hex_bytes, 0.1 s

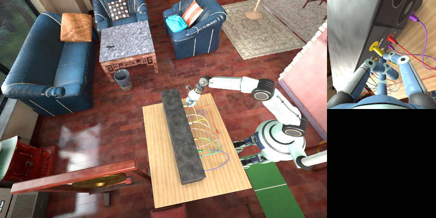R 98 1026 644, -49 85 -20, 84 52 14, 18, tips 0 28 102, 4 10 146, -8 9 147. Base. Camera 1254, -8 86 51, 100 9 0

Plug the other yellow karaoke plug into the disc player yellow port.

8017D381182B80D808F798008008008008008008027EE7FC800800800
